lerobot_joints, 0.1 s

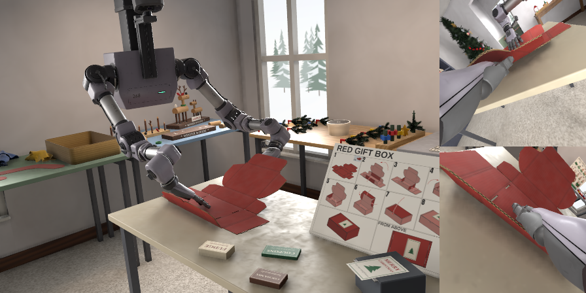R joints 33 -10 63 22 -96 -89, 544 -108 763, 2 -12 -99, -12 98 -12, 30, tips 55 104 74, 30 143 97, 5 154 101, -20 145 97, -44 123 85. L joints 3 37 91 88 -70 -71, 453 336 784, 14 -27 -95, -42 85 -31, 28, tips 56 -104 74, 30 -140 101, 5 -152 103, -20 -145 98, -45 -123 84. Torso joints 442. Base. Camera 1922 -696 1366, -85 48 -23, 51 86 -9
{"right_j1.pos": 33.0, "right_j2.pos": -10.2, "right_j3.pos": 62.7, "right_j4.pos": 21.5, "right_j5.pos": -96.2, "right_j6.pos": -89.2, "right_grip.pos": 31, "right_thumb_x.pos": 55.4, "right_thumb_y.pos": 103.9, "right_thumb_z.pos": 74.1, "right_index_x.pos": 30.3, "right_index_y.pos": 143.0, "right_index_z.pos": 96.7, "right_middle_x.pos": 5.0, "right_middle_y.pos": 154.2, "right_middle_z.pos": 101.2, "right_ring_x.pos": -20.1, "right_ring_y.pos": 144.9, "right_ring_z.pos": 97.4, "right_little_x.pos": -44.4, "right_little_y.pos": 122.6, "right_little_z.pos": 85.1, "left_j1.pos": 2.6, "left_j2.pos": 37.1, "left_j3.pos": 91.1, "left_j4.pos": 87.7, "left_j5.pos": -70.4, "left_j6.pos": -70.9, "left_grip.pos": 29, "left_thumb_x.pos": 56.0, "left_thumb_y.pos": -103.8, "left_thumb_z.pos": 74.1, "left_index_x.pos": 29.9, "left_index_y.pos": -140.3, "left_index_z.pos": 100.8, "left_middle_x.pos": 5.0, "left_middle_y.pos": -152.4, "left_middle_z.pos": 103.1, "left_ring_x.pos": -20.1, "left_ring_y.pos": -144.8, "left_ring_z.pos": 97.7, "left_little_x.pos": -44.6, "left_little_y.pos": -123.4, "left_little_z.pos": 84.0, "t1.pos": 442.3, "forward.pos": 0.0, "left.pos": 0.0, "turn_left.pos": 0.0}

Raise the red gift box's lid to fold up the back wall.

{"right_j1.pos": 32.9, "right_j2.pos": -10.9, "right_j3.pos": 62.2, "right_j4.pos": 19.0, "right_j5.pos": -95.8, "right_j6.pos": -89.0, "right_grip.pos": 15, "right_thumb_x.pos": 55.9, "right_thumb_y.pos": 104.1, "right_thumb_z.pos": 74.3, "right_index_x.pos": 30.2, "right_index_y.pos": 143.7, "right_index_z.pos": 96.5, "right_middle_x.pos": 5.0, "right_middle_y.pos": 145.1, "right_middle_z.pos": 110.9, "right_ring_x.pos": -20.2, "right_ring_y.pos": 144.9, "right_ring_z.pos": 97.5, "right_little_x.pos": -44.2, "right_little_y.pos": 122.8, "right_little_z.pos": 85.1, "left_j1.pos": 7.3, "left_j2.pos": 29.8, "left_j3.pos": 92.6, "left_j4.pos": 80.2, "left_j5.pos": -76.9, "left_j6.pos": -68.2, "left_grip.pos": 29, "left_thumb_x.pos": 55.9, "left_thumb_y.pos": -103.9, "left_thumb_z.pos": 74.0, "left_index_x.pos": 29.9, "left_index_y.pos": -142.5, "left_index_z.pos": 96.6, "left_middle_x.pos": 5.0, "left_middle_y.pos": -153.6, "left_middle_z.pos": 101.7, "left_ring_x.pos": -20.4, "left_ring_y.pos": -144.7, "left_ring_z.pos": 97.8, "left_little_x.pos": -44.4, "left_little_y.pos": -123.6, "left_little_z.pos": 84.0, "t1.pos": 442.0, "forward.pos": 0.0, "left.pos": -0.1, "turn_left.pos": 0.0}
